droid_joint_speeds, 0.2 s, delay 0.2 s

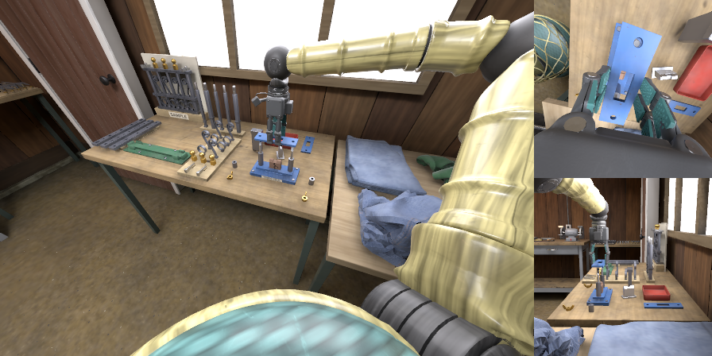R joints 141 50 48 110 -61 -81 -4, 668 -281 182, 0 0 -100, 76 -65 0, 50. Torso joints 458. Base. Head -21 42. Camera 128 -31 513, 69 -27 -67, -37 -93 0

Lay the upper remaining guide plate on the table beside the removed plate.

[0.02, 0.02, -0.01, -0.02, 0.00, -0.03, -0.03, 0.68, 0.001, 0.000, 0.000, 0.00, 0.00, 0.00]
